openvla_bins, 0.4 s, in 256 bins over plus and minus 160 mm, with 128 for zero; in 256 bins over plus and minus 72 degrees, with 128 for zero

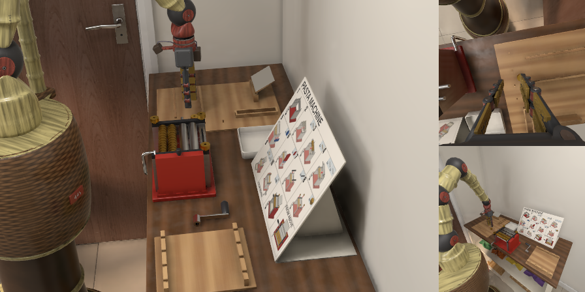R -95 -148 2003, 5 85 52, 3 -52 85, 40. Base. Camera 1026, -5 -85 -52

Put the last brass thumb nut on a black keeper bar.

138 132 153 127 109 117 78 128 128 128
